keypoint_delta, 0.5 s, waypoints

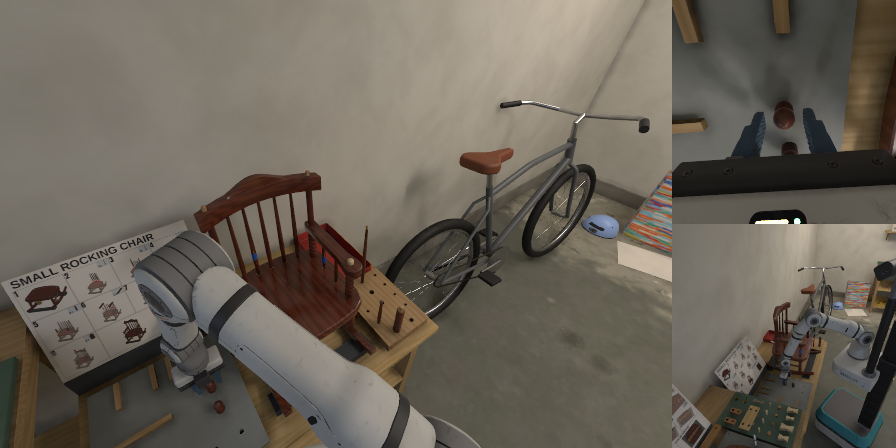R -348 860 350, 0 100 0, 82 0 57, 43. Base. Camera 907, 0 64 77, 100 0 0

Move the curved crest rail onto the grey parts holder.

R465338595483500518518500478 B500500500
